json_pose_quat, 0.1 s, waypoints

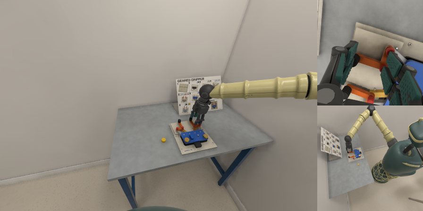R 709 -240 76, 14 4 -99, -96 -25 -14, 54. Base. Camera 138 2 576, 82 3 -57, 4 -100 0
{"arm": {"position": [0.709, -0.240, 0.076], "rotation": [0.058, -0.788, 0.611, -0.043], "gripper": 0.054}, "base": [0.000, 0.000, 0.000]}

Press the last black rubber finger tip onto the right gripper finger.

{"arm": {"position": [0.710, -0.239, 0.056], "rotation": [0.039, -0.789, 0.612, -0.027]}, "base": [0.000, 0.000, -0.001]}
